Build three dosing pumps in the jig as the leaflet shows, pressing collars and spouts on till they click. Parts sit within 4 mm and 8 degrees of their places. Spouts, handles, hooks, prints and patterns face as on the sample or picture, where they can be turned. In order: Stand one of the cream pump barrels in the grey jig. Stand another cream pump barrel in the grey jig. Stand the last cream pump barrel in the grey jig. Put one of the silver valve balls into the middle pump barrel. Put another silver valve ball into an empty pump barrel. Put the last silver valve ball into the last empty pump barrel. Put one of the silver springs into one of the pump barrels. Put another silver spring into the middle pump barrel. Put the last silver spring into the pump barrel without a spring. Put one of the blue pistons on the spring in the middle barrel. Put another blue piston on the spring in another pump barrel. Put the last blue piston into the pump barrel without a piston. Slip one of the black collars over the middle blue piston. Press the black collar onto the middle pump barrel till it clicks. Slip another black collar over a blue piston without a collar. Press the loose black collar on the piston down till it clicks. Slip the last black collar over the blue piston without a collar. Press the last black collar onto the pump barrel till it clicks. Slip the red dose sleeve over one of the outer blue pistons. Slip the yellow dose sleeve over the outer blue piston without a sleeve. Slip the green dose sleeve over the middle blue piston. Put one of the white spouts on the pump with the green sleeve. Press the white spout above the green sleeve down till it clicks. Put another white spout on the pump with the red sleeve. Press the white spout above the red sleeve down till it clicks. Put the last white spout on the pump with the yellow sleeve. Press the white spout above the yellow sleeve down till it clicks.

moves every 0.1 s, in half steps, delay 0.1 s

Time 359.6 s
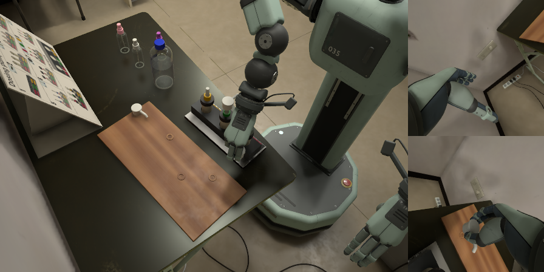C556 R524671360500600501444501417023t512522604i520558605m506558605r492535547e523577431 L577651300499600500573501568081t513510603i518411604m503411605r489410602e661590323

R510472559500560500500
R510472559500560500500
R511472557500560500500
R511474554497560500500
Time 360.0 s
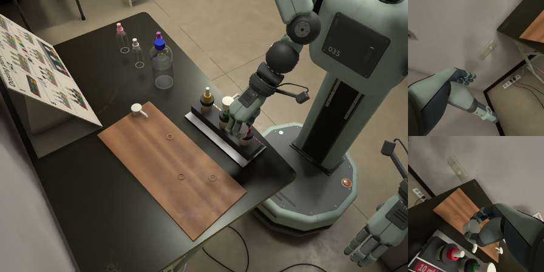C556 R527665372500600502414501449023t512522604i520558605m506558605r492535547e534570430 L577651300499600500573501568081t513510603i518411604m503411605r489410602e661590323

R508480545497554500500
R504488534500548500500
R501504524500540500500
R502516517500532500500
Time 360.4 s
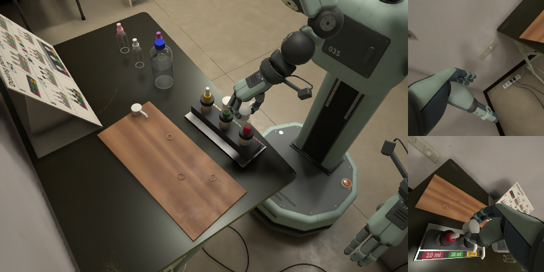C556 R528662380499600501401500485023t512522604i520558605m506558605r492535547e541568427 L577651300499600500573501568081t513510603i518411604m503411605r489410602e661590323

R503514510500520500500
hold
Rt502507499r500501500
hold
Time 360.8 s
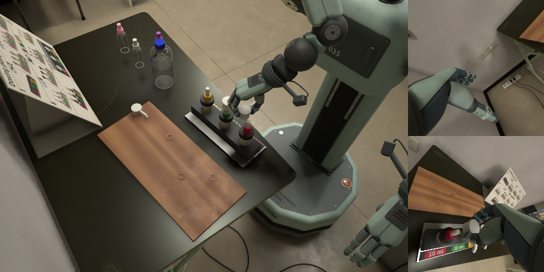C556 R529664382499600501400499497023t512522604i520558605m506558605r492535547e542569425 L577651300499600500573501568081t513510603i518411604m503411605r489410602e661590323

R500500503
R508504496503500500500
R517508491506502499500
R519510489
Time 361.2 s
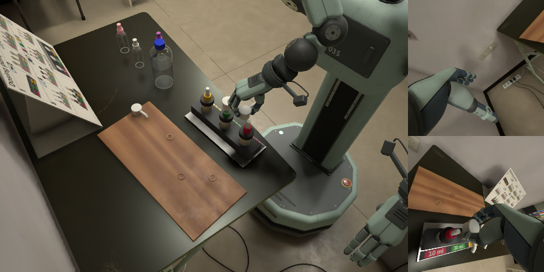C556 R530665381500600502400500497023t514522604i520558605m506557605r492536547e544570423 L577651300499600500573501568081t513510603i518411604m503411605r489410602e661590323

R513512493503502500500
R507512498
R502512501
R500512503
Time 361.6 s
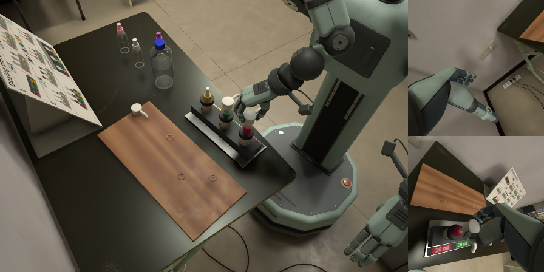C556 R532667379500600504400500499023t514522604i520558605m506557605r492536547e545572419 L577651300499600500573501568081t513510603i518411604m503411605r489410602e661590323

R500512503
R500508503
hold
hold
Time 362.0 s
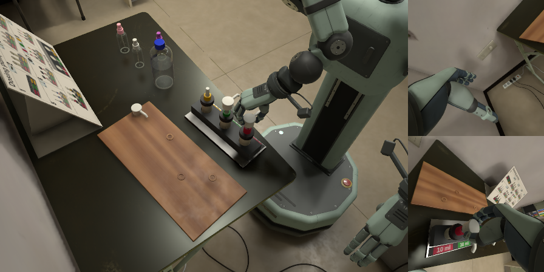C556 R532669379500600504400500499023t514522604i520558605m506557605r492536547e545573418 L577651300499600500573501568081t513510603i518411604m503411605r489410602e661590323

hold
Rt500503499i499498500m500498499
Rt499500500i500499500m500499500
Rt500499500i500501500m500501500
hold
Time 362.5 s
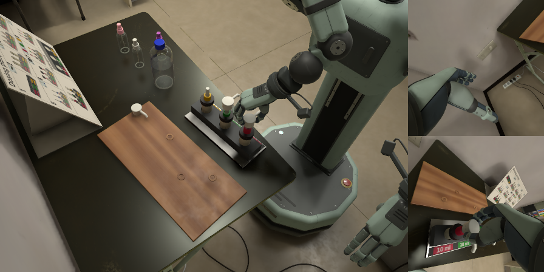C556 R532669379500600504400500499025t513521605i520558605m506558605r492536547e545573418 L577651300499600500573501568081t513510603i518411604m503411605r489410602e661590323

Rt500499500i500501500m500502500
Ri500502500
Rt500495500i500505500m500505500
Rt500493500i500507500m500506500r500499504
Ri500504500r500498505
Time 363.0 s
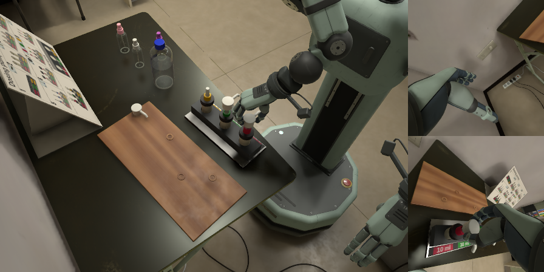C556 R532669379500600504400500499031t513518605i520562605m506562605r492536547e545573418 L577651300499600500573501568081t513510603i518411604m503411605r489410602e661590323

Rr500498506
Rr500499504
Rr500500503
R499494504r500500502
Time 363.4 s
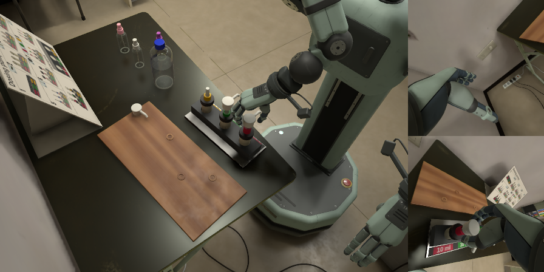C556 R532669379500600504400500499039t513514605i520565605m506565605r492534553e545573418 L577651300499600500573501568081t513510603i518411604m503411605r489410602e661590323

R498482503498500499500
R498474503497500498500
R498472503497500498500
R498480503497500498500
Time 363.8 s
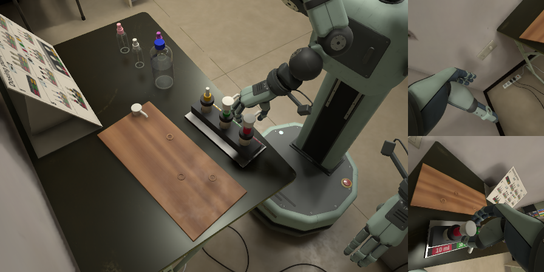C556 R532666379501600503400501499039t513513605i520565605m506565605r492534555e544570422 L577651300499600500573501568081t513510603i518411604m503411605r489410602e661590323

R499490502
hold
hold
hold
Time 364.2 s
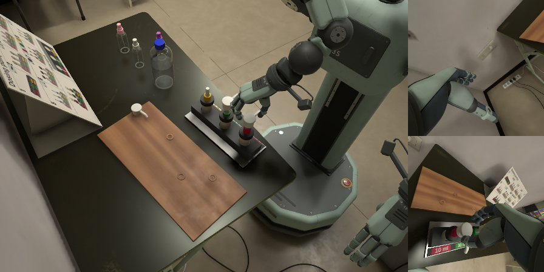C556 R532664379502600502400502499039t513513605i520565605m506565605r492534555e544569423 L577651300499600500573501568081t513510603i518411604m503411605r489410602e661590323

Rt500502500i500498500m500498500
Rt500506500i500495500m500495500
Rt500509500i500492500m500492500
Rt499511500i500490500m500490500
Rt500503500i500496500m500497500
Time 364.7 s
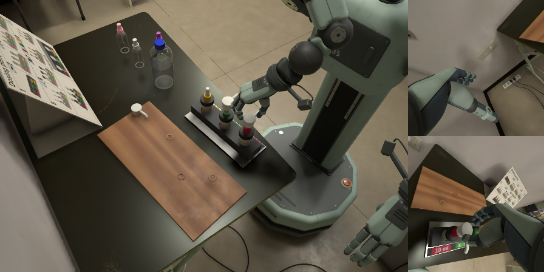C556 R532664379502600502400502499027t513520605i520559605m506559605r492534555e544569423 L577651300499600500573501568081t513510603i518411604m503411605r489410602e661590323

Rt500510498i499495499m499495499r500500499
Rt500500499i500499500m500499500r500500501
Rt500503500i500496500m500495500
Rt500506498i499497499m500497499r500499500
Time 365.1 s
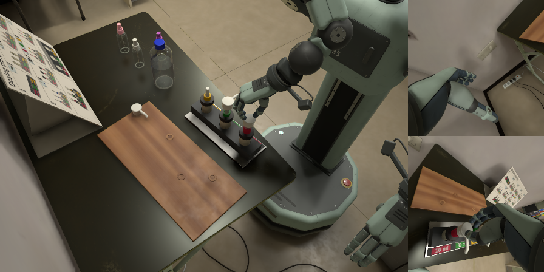C556 R532664379502600502400502499015t513527604i520554605m505554605r492534555e544569423 L577651300499600500573501568081t513510603i518411604m503411605r489410602e661590323

Rt502521493i498490497m499490496r500500497
Rt500499501i500499501m500499501r500500499
Rt500498501i500501501m500500501
Rt501507497i500495498m500495498r500500499
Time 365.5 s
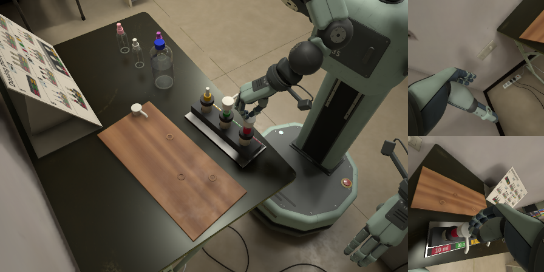C556 R532664379502600502400502499001t513535602i519549605m505549604r492534554e544569423 L577651300499600500573501568081t513510603i518411604m503411605r489410602e661590323

R500504503t499495501i501501500m500502500r500500501
R500508503499502502500m500503501
R500510503t499491503
R502508501i500502501
